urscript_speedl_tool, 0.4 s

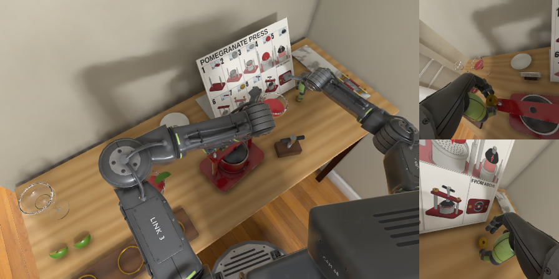R 364 863 721, -1 100 1, 21 0 98, 46, tips 15 16 124, 23 77 125, 6 78 126, -10 40 66, -21 39 59. L 2 679 368, 1 100 0, 97 -1 -25, 23, tips 15 -27 124, 24 -65 125, 7 -64 125, -10 -43 56, -22 -42 51. Base. Camera 915, -2 87 50, 100 2 0

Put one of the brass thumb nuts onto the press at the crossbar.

speedl(in_tool([0.000, 0.000, 0.000, 0.00, 0.00, 0.00]), a=5) # right
rq_move(133) # right
set_thumb([0.000, 0.000, 0.000]) # right
set_index([0.000, 0.000, 0.000]) # right
set_middle([0.000, 0.000, 0.000]) # right
set_ring([0.000, 0.000, 0.000]) # right
set_little([0.000, 0.000, 0.000]) # right
speedl(in_tool([-0.001, -0.001, 0.010, 0.00, 0.00, 0.00]), a=5) # left
rq_move(235) # left
set_thumb([0.000, 0.000, 0.000]) # left
set_index([0.000, 0.000, 0.000]) # left
set_middle([0.000, 0.000, 0.000]) # left
set_ring([0.000, 0.000, 0.000]) # left
set_little([0.000, 0.000, 0.000]) # left
set_base([0.000, 0.000, 0.000])
